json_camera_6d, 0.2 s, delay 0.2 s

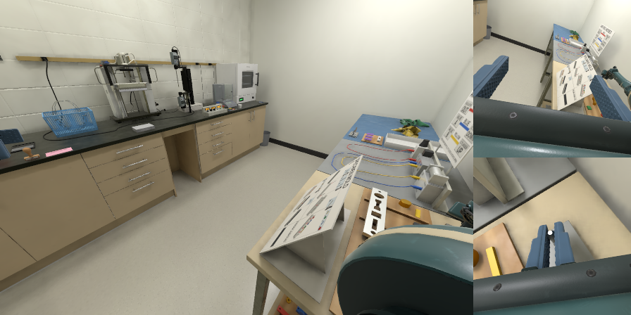R 825 238 558, 66 43 62, 46 42 -78, 9. L -301 -19 200, 67 -30 68, 74 21 -64, 110. Base. Camera 540, 0 -87 -48
{"right": {"position": [0.825, 0.238, 0.558], "rotation": [0.595, -0.800, -0.081, 0.462, 0.422, -0.780], "gripper": 0.009}, "left": {"position": [-0.301, -0.019, 0.200], "rotation": [-0.048, -0.932, -0.360, 0.737, 0.210, -0.642], "gripper": 0.110}, "base": [0.000, 0.000, 0.000]}

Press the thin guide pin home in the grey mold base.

{"right": {"position": [0.825, 0.236, 0.558], "rotation": [0.598, -0.797, -0.088, 0.461, 0.431, -0.775], "gripper": 0.049}, "left": {"position": [-0.300, -0.019, 0.200], "rotation": [-0.047, -0.932, -0.360, 0.737, 0.210, -0.642], "gripper": 0.110}, "base": [0.000, 0.000, 0.000]}
